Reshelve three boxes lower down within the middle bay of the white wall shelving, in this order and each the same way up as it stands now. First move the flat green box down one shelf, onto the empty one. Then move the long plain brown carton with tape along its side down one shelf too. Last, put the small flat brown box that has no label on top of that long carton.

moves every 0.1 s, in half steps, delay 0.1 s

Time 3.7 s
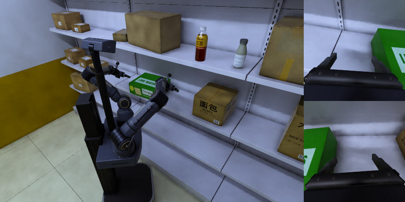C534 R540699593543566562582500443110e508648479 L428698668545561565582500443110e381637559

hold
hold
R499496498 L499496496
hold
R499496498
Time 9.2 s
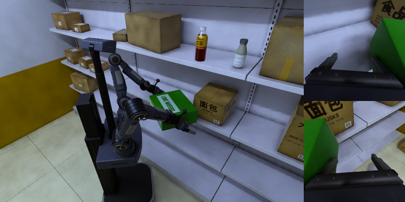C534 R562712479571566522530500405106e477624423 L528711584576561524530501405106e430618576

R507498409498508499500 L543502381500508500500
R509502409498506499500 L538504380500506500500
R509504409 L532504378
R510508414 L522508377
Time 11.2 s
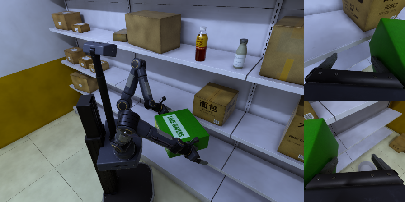C534 R570725432571567521529500404107e471633410 L536724537576561523528501404107e473630572

R494546521e500552484 L502546486e519548490
R493542521e499548487 L502542486e515546491
R493534521e497542497 L504536486e508542492
R493532521e498540499 L504534486e506542493
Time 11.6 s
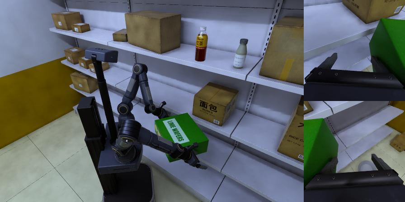C534 R570736432571567521529500404107e471644408 L536735537576561523528501404107e475639571

R494530521e497538503 L504530485e503540495
R493532521e497538503 L504532485e503542495
R493534521e498542501 L504534486e506542493
R493536521e498542499 L502534486e506542493
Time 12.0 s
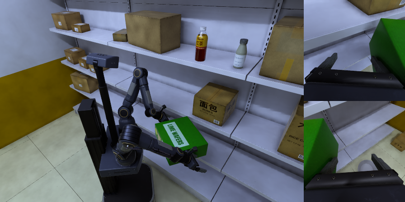C534 R570744432571567521529500404106e471652408 L536743537576561523528501404107e475648571

R494532521e497538503 L502530486e503540495
R493534521e498542499 L504534486e506542493
R493534521e498542499 L504536486e508544494
R493536521e498542501 L504536485e506544493
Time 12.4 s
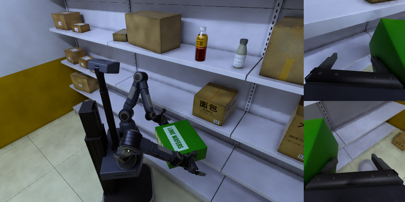C534 R570753432571567521529500404107e471661408 L536752537576561523528501404107e475657571

R494534521e498540506 L504532486e502544494
R494536523e500542500 L504534486e506544493
R493536521e499542498 L504536486e508544492
R493534521e498540499 L504536485e506542493
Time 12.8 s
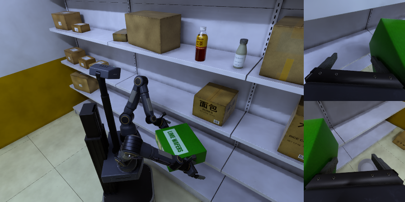C534 R570762432571567521529500404106e471670408 L536761537576561523528501404107e475666571

R494530521e497538503 L502532484e504542493
R494532521e498538506 L502532486e503542495
R493536521e498542499 L504534486e506542493
R493536521e498542499 L504534486e506542493
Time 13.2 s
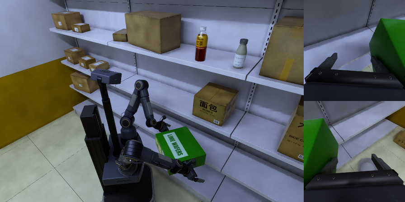C534 R570770432571567521529500404107e471679408 L536770537576561523528501404107e475675571

R493534521e498540501 L504534485e506544493
R494534521e498540499 L504534485e506544493
R494534521e498540501 L504534486e506542493
R494534521e498540501 L504534486e506542493
